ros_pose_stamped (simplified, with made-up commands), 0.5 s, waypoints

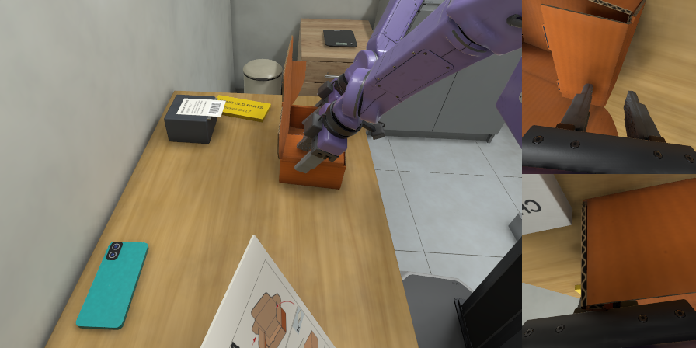R 510 -253 28, 62 0 -78, -2 100 -2, 13. L 513 -25 92, 44 -22 -87, -3 97 -26, 45. Base. Camera 514 539 566, 12 -72 -69, -99 -16 0
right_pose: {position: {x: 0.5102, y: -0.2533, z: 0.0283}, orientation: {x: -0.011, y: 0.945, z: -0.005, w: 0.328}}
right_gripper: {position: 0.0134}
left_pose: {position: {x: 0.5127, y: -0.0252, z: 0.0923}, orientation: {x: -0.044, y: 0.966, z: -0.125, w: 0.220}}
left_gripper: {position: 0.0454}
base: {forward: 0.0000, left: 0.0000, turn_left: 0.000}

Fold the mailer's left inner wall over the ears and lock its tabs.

right_pose: {position: {x: 0.5114, y: -0.2544, z: 0.0231}, orientation: {x: -0.014, y: 0.939, z: -0.006, w: 0.342}}
right_gripper: {position: 0.0000}
left_pose: {position: {x: 0.5161, y: -0.0506, z: 0.0751}, orientation: {x: -0.039, y: 0.961, z: -0.123, w: 0.243}}
left_gripper: {position: 0.0553}
base: {forward: -0.0001, left: 0.0000, turn_left: 0.000}
